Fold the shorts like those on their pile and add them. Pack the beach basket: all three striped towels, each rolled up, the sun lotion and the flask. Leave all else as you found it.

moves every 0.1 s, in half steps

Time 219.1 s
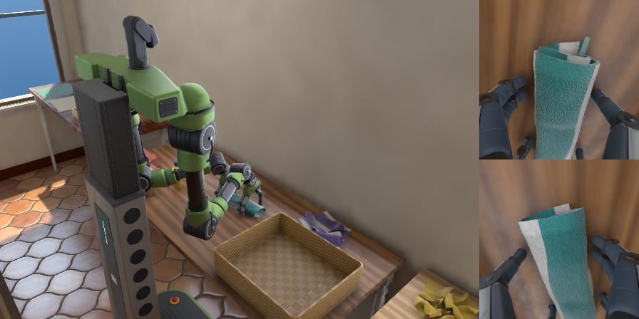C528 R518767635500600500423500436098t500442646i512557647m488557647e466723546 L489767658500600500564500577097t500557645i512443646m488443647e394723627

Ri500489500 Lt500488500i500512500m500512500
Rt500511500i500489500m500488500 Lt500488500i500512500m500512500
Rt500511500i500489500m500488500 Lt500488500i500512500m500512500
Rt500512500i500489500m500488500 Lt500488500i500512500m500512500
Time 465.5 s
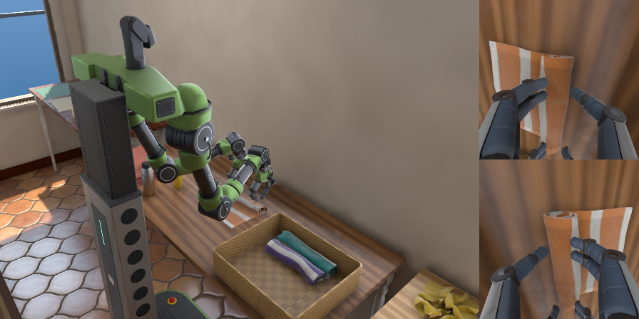C528 R527757641480597483426474438034t500474645i512525647m488525647e478717568 L501757670480597483574526562034t500526646i512475647m488475647e420717637

R520498524 L520498524 B486498499
R523500527 L523498529 B485499500
R525498531500498500500 L523498531 B484498499
R523498531 L523498531 B484498499
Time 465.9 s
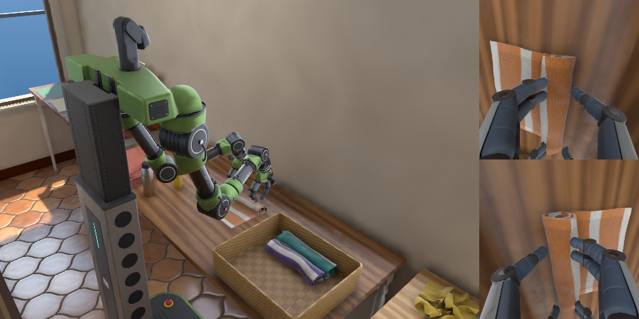C528 R527757640480597483426474438034t500474645i512525647m488525647e477715568 L501757670480597483574526562034t500526646i512475647m488475647e420715635

R525498531 L525498529 B484498499
R525498529 L525498527 B484498500
R523498529 L523498529 B485498500
R521498526 L521498526 B486498500
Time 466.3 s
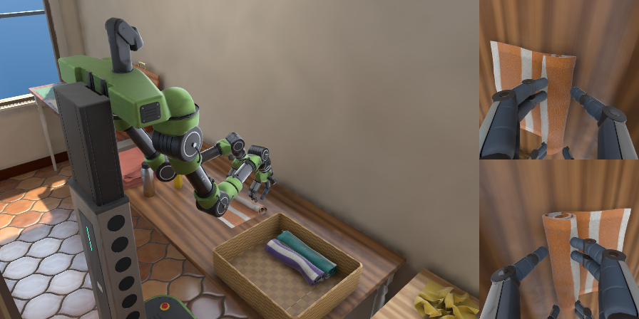C528 R526757640480596482426474438034t500474645i512525647m488525647e477712568 L501757670480597483574526562034t500526646i512475647m488475647e420713633

R518498522 L518498524 B488499499
R516498520 L516500520 B490499499
R512498515 L512500515 B492499500
R511498513 L509500511 B494499500
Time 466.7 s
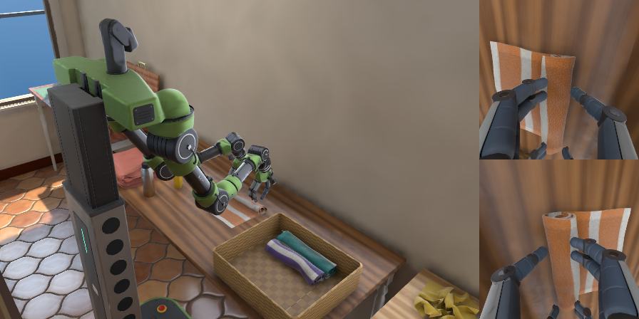C528 R527757640480596483426474438034t500474645i512525647m488525647e476710568 L501757670480597483574526562034t500526646i512475647m488475647e421710632

L505498507
hold
hold
hold
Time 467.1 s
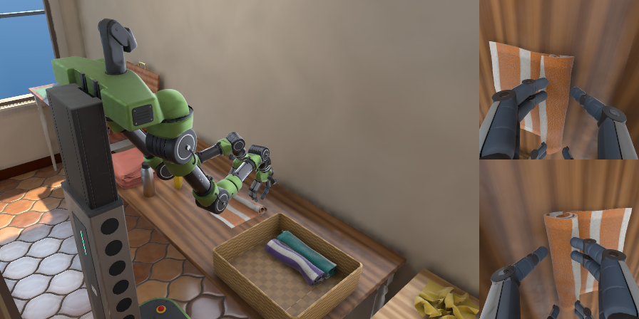C528 R527757641480596483426474438034t500474645i512525647m488525647e476709568 L501757670480597483574526562034t500526646i512475647m488475647e421710632

R498498500
hold
hold
hold
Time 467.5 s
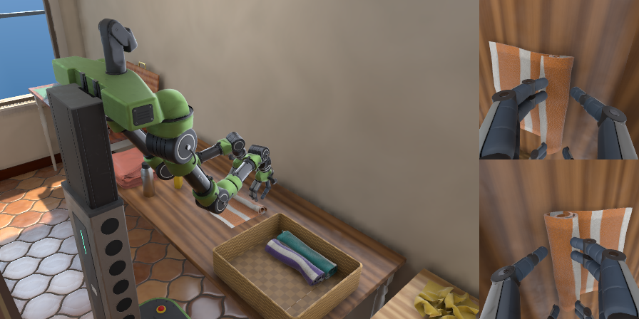C528 R527757641480597483426474438034t500474645i512525647m488525647e476709569 L501757670480597483574526562034t500526646i512475647m488475647e421710632

hold
R498504498 L500504500
R498510498 L500510500
R498518498500500502500 L498518498498500502500
R500524500 L498524498
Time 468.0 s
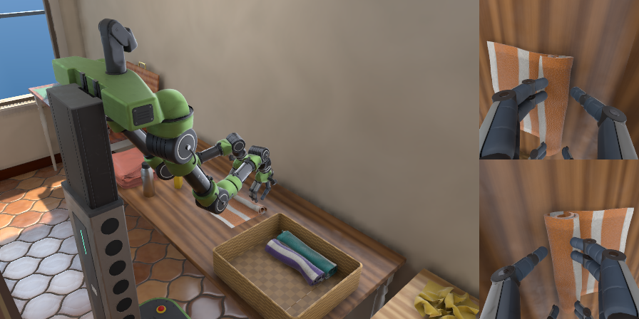C528 R527758641480596483426474438034t500474645i512525647m488525647e476709568 L501758670480596483574526562034t500526646i512475647m488475647e421710632

R500528500498500504500 L500528498498500504500
R500530500498500504500 L500530500
R500526500 L500526500
R500520498 L500520500500500502500
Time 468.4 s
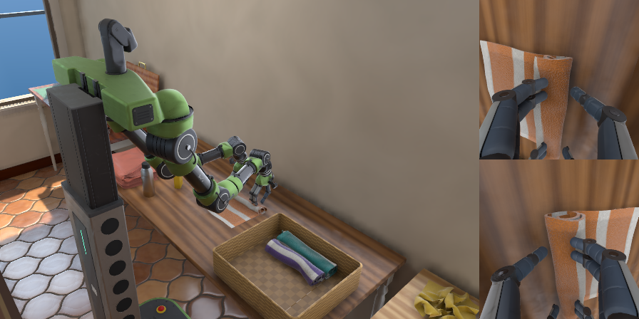C528 R527763641478596481427471438034t500474645i512525647m488525647e477709569 L501763670478596482574528561034t500526646i512475647m488475647e422709633

R498516498 L500516500
R498514498500500500500 L498514498
hold
hold
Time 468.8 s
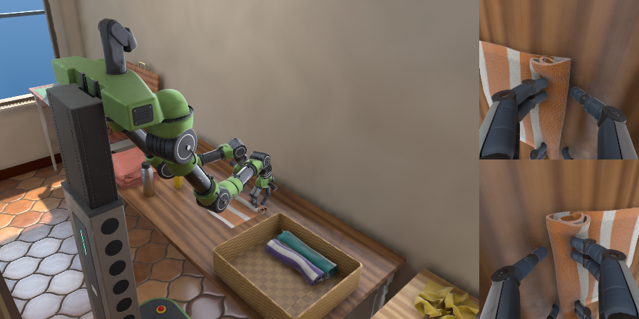C528 R527765641478596481427471438034t500474645i512525647m488525647e477708569 L501765670477596482573529561035t500526646i512475647m488474647e422709633

Lm500501500
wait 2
R496500496500500502500t500505500i500495500m500495500 L496502498498500500500t500494500i500505500m500506500
R494500495498500502500 L496502496498500502500
R495500493t500505500i500495500m500495500 L494500495t500494500i500505500m500506500
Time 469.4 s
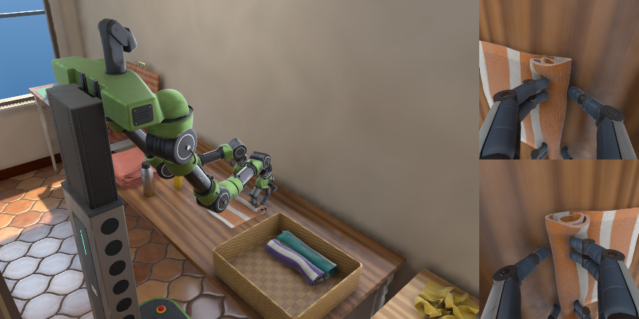C528 R527765641477595481427470439028t500477645i512523647m488522647e477708569 L501765670477595481573530561028t500522646i512477647m488477647e422709633

R494500495t500505500i500494500m500495500 L494500495t500494500i500505500m500507500
R494500495t500505500i500494500m500495500 L492500495t500494500i500505500
R493500493502500498500t500505500i500494500m500495500 L493500493502500498500t500494500i500506500m500507499
R493498493505500494500t500505500i500494500m500495500 L491498493505500494500t500494500i500506500m500508499
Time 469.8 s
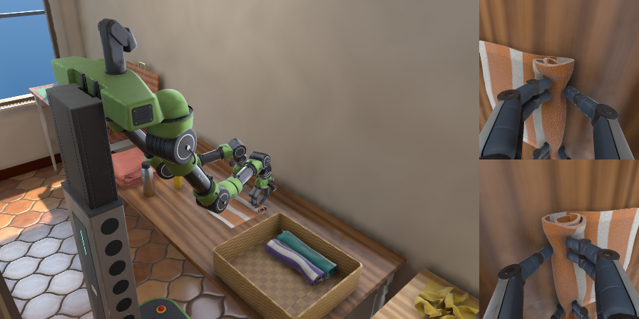C528 R526765640477595480427470439018t500483645i512518647m488518647e477709569 L500765669477595481573530561017t500515646i512481647m488481648e422709633

R491496493509500489500t500505500i500494499m500495500 L491496493509500489500t500494500i500506500
R491492493514500483500t500505500i500494499m500495500 L489494491514500483500t500494499i500506499m500507499
R491492491516500482500t500505500i500494500m500494500 L491494491516500482500t500493499i500507499m500507499
R493492493514500485500t500505500i500494500m500494500 L491496493512500485500t500493499i500507499m500507499
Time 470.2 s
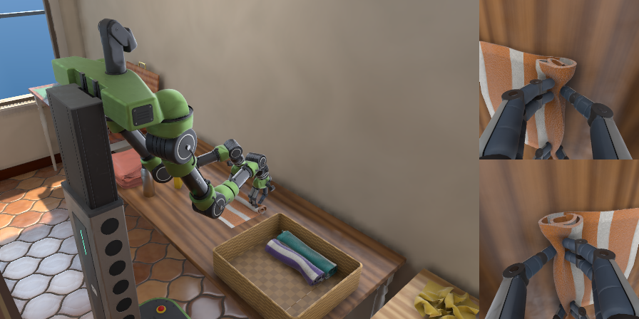C528 R525765639482597485425477438010t500487646i512514647m488515647e473712564 L499764669482597485575523562009t500511646i512485647m488485647e416713629

Rt500506500i500494500m500494500 L494498495507500491500t500499499m500507499
Rt500502499i500493499m500493499 Li500507499m500507499
Ri500492499m500492499 Lt500499499i500507499m500507499
Ri500491498m500491498 Lm500507499
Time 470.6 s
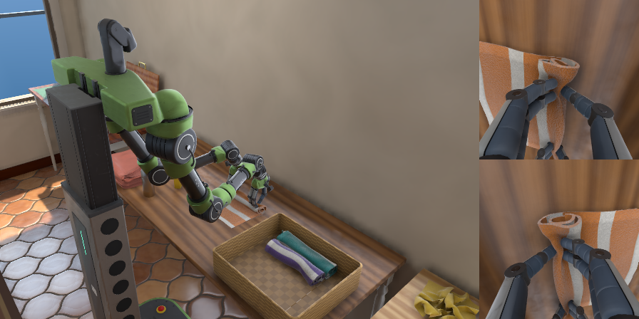C528 R525764639487599490424484437006t500487647i512510648m488511648e471714561 L499764668488599489576516563005t500512646i512489647m488489648e414714628

Ri500496498m500491499 Lt500498499i500507499m500508499
Rm500491499 Li500507499m500503499
Rt500507497i500492497m500493497 Li500505499
Rt500516493i500484494m500487493 Lt500487495i500509496m500511495
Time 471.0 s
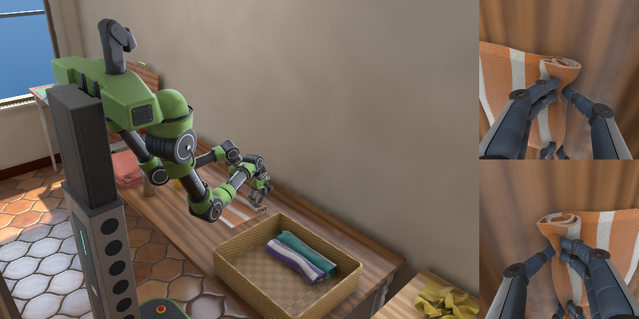C528 R525764639487599490424484437004t500487646i512509648m488506649e471714561 L499764668488599490576516563005t500513646i512491648m488491648e414714628

Rt500524487i500478490m500481489 Lt500479490i500516492m500518492
Rt500525486i500477488m500480489 Lt500474485i500520489m500522489
Rm500481489
Rt500523488
Lt500477487
Rm500481490
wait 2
R498498498505500494500 L496498500504500496500
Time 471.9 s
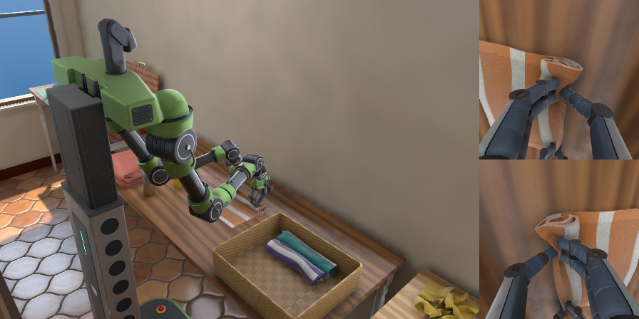C528 R525764639487599490424484437000t500490645i512506647m488505647e471714561 L499764668488599490576516563000t500509645i512493647m488494646e414714628

R498496498509500489500 L496496500509500489500
R494490495516500480500 L494490497518500480500
R493484493523500472500 L490486495523500472500
R489482491528500467500 L489482493528500467500
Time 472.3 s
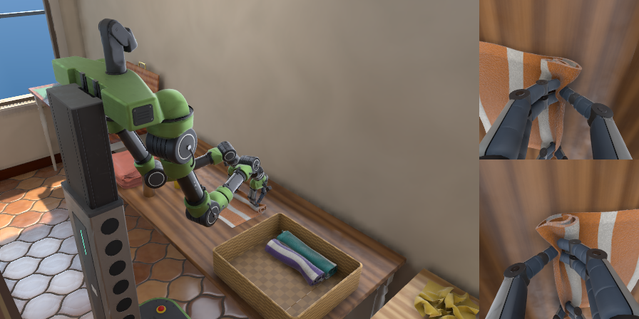C528 R524763639496600497423495436000t500490645i512505647m488505647e467717556 L499763668496600497577505564000t500509645i512493647m488494646e408717625

R489482489530500463500 L487482491530500465500
R487482489530500463500i500480490 L485482488532500463500
R485482486530500463500 L483484486532500463500
R482484484530500463500 L482486484530500463500
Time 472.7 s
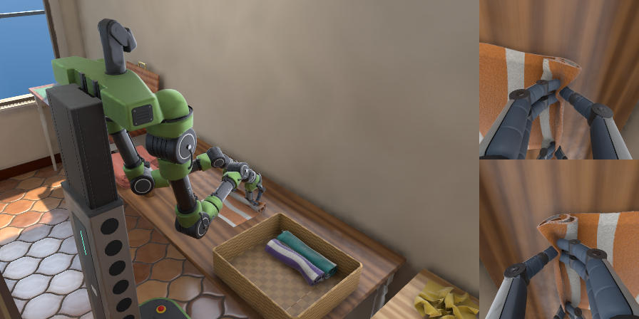C528 R523760638514598511425518437000t500490645i512505647m488505647e458721544 L498760667514598512575482563000t500509645i512494646m488494646e395721618

R480488482530500463500 L480488484530500463500
R478492482530500463500 L478492484530500463500
R476496479530500463500 L476496481532500463500
R474498477532500463500 L474498479532500463500
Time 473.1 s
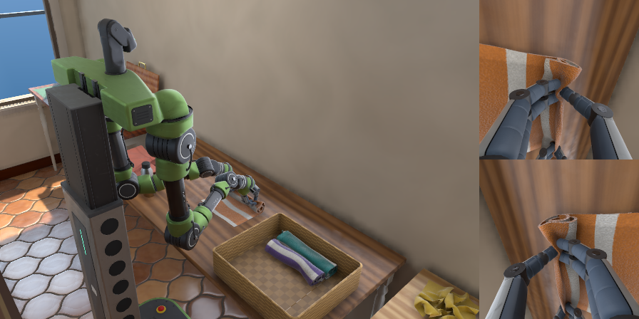C528 R520758635536589529432546443000t500490645i512505647m488504646e451723531 L495758665535589530568454557000t500509645i512494646m488495646e381723613

R472502475532500463500 L470500477530500463500
R469502475530498467500 L469502475528500467500
R469506473525498470500 L469504475525500469500
R467512472521498476500 L469512475521502474500
